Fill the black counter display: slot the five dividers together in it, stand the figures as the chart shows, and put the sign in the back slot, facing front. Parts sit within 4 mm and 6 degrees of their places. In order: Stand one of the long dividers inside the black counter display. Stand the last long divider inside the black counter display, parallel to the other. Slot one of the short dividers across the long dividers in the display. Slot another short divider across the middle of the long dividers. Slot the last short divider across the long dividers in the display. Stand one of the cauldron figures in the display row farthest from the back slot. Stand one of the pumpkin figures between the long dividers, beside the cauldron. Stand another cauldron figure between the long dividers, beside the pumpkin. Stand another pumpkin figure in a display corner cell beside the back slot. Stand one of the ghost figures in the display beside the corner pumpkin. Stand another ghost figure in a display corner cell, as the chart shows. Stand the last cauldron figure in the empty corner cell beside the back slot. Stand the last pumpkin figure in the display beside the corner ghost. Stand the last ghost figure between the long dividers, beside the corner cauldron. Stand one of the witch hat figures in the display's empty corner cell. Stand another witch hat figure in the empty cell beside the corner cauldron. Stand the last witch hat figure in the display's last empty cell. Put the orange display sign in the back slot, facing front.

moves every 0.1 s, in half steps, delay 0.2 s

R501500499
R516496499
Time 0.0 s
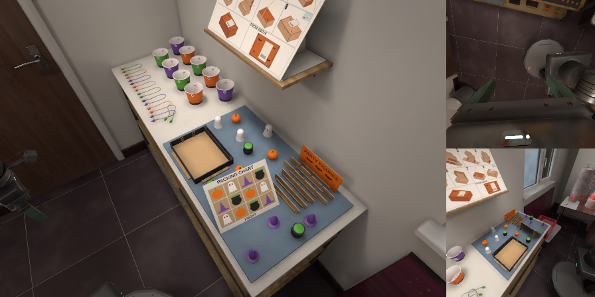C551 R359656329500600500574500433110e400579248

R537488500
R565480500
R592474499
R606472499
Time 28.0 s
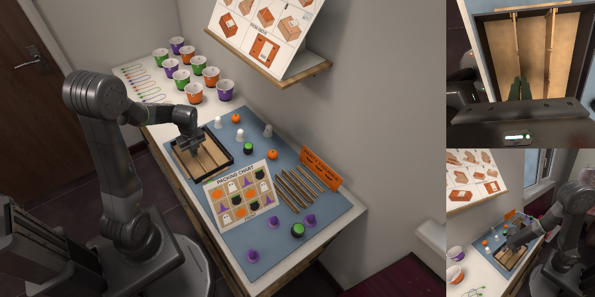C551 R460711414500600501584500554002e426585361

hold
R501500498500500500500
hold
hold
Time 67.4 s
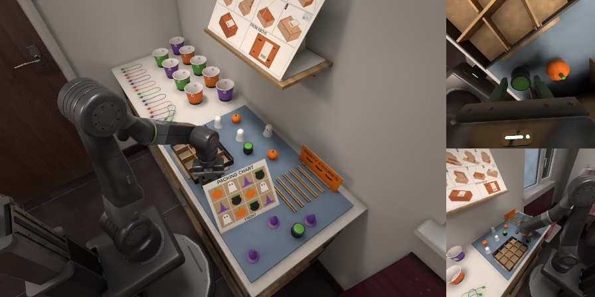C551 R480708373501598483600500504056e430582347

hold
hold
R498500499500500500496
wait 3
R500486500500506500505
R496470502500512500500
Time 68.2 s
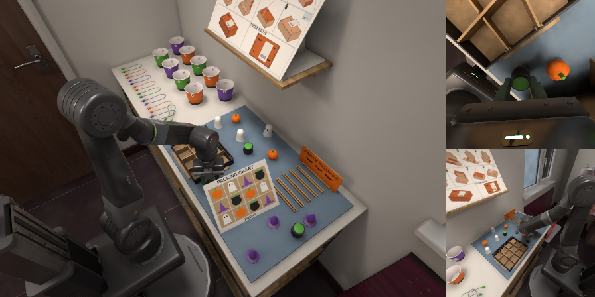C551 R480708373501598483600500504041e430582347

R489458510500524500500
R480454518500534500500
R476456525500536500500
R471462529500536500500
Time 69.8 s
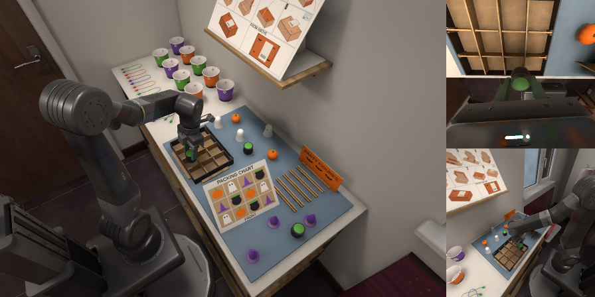C551 R459693401486598489560500420041e423581346

R498510503
R500502500
hold
hold
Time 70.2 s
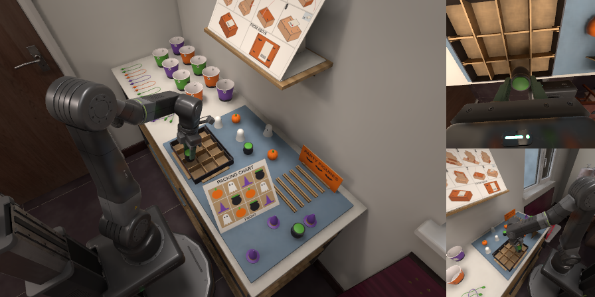C551 R458696404485598490554500416041e424582350

hold
R499512497
R499526497
R498538499
R500542500
R501538498
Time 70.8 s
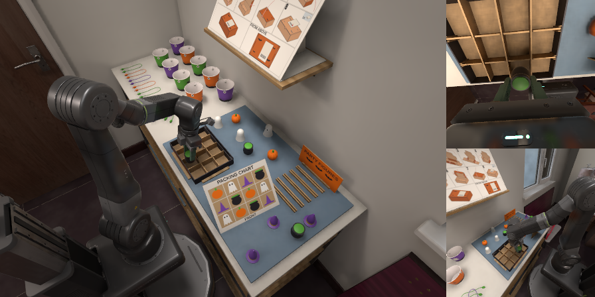C551 R458699403485598490554500416041e425582351

R501526498500500500510
R499512497500500500506
hold
hold
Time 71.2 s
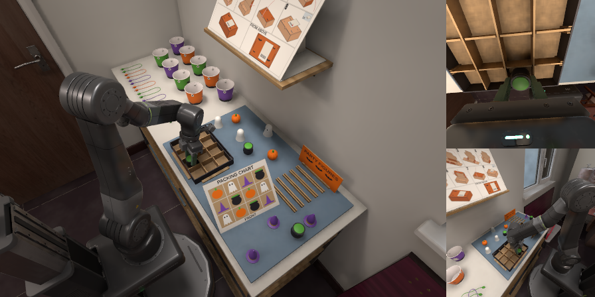C551 R458707404485598490554500416041e427584357

hold
hold
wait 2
R501482498
R502466497500496500500
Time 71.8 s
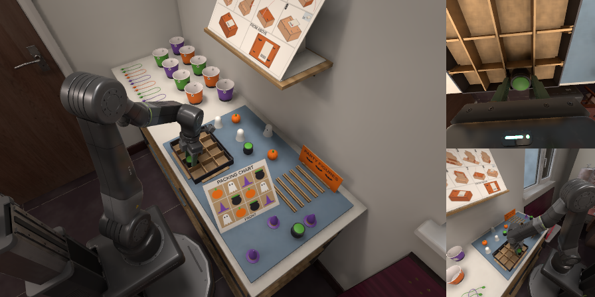C551 R458708403485598490554500416047e427584357

R511460490499482502500
R524464482498470503483
R535474476498464503500
R542484471496462502500
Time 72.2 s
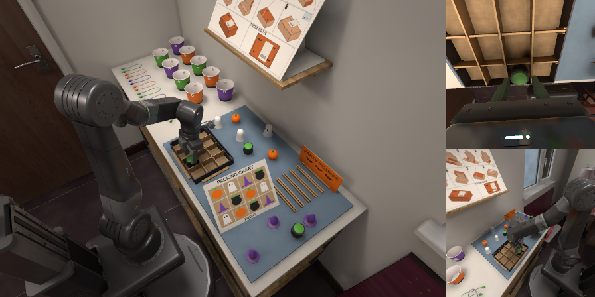C551 R459702403486598489559500419047e426583353

R545490471495462504500
R546494469495462504500
R544496468496462502500
R544496468495462501500
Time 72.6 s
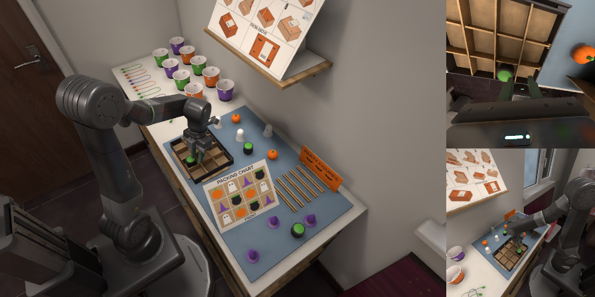C551 R467698397486598483579500438030e428583352

R546496469495462501500
R547496472495462501500
R545496471496462500500
R546496469496462500500
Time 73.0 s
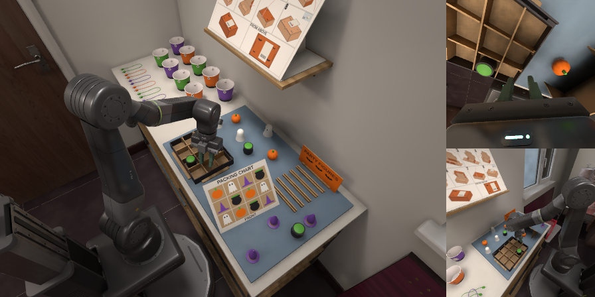C551 R477697391490597476593500463030e431583353

R546494469496462500500
R548494470494462499500
R545496471494462499500
R545500471494462499500
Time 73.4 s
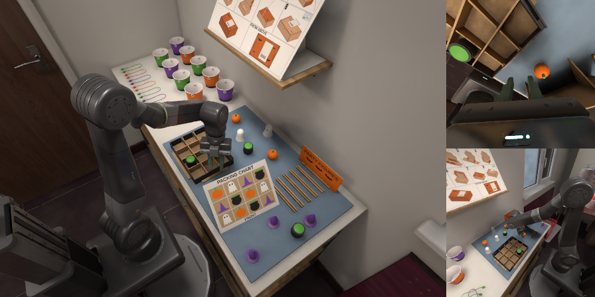C551 R487696384497596471600500491030e434584353

R544504472496466500500
R539506477497470498500
R525508485497476498500
R510510492498486499500
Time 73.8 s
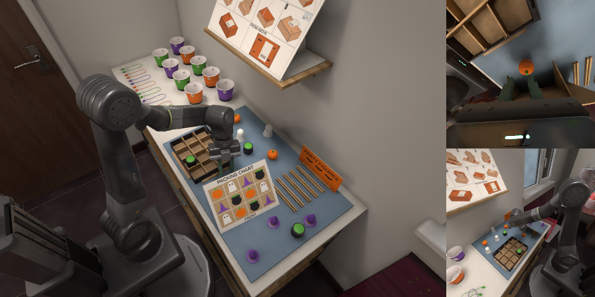C551 R497696378505595468598501518030e436584353

R502506497498494499500
hold
hold
hold
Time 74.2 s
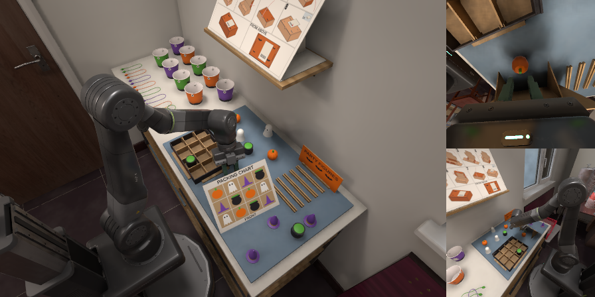C551 R501698376510594467595500530030e438585354

R498508499
R499518497
R499526497
R501532498
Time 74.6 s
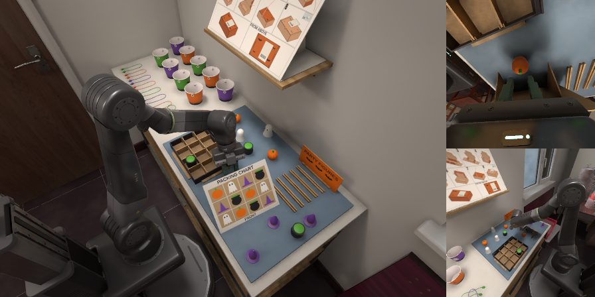C551 R501699376510594467595500530030e438585354

R499526497
R498516499
R498506499
hold
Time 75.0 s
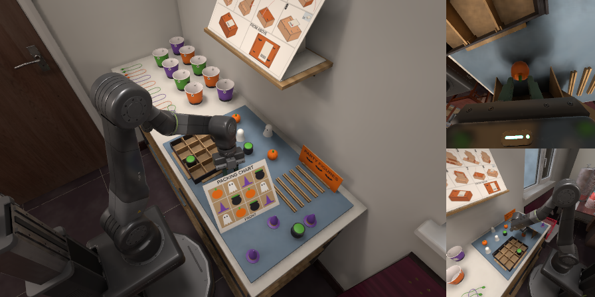C551 R501705376510594467595500530030e441586357

hold
R498500499503500499477
hold
R498498499500500500500
hold
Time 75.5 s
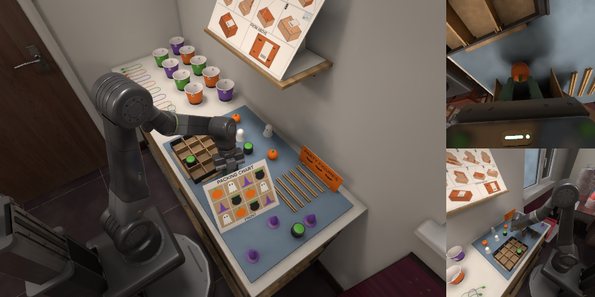C551 R501706376510594468595500530030e441586357

hold
hold
R501500498500500500497
hold
